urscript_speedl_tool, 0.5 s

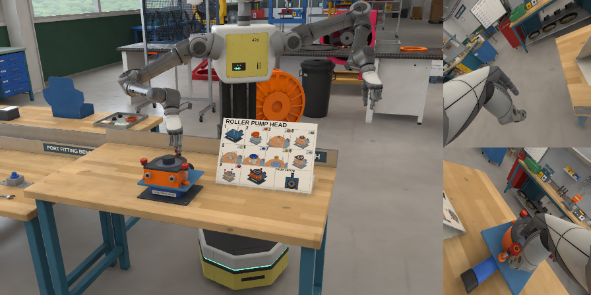R -202 621 1631, 0 100 0, 18 0 -98, 23, tips 14 24 134, 17 78 136, 7 47 79, -11 44 70. L 656 478 1771, -1 100 0, -18 0 98, 24, tips 14 -23 134, 16 -79 135, 7 -47 80, -11 -44 72. Base. Camera 1638, -1 35 93, 100 2 0

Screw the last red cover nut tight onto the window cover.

speedl(in_tool([-0.027, -0.080, -0.012, 0.00, 0.00, 0.00]), a=5) # right
rq_move(198) # right
set_thumb([0.000, 0.000, 0.000]) # right
set_index([0.000, 0.000, 0.000]) # right
set_middle([0.000, 0.000, 0.002]) # right
set_ring([0.000, -0.002, 0.003]) # right
speedl(in_tool([0.001, 0.001, -0.001, 0.00, 0.00, 0.00]), a=5) # left
rq_move(196) # left
set_thumb([0.000, 0.000, 0.000]) # left
set_index([0.000, 0.000, 0.000]) # left
set_middle([0.000, 0.000, 0.000]) # left
set_ring([0.000, 0.000, 0.000]) # left
set_base([0.000, 0.000, 0.000])
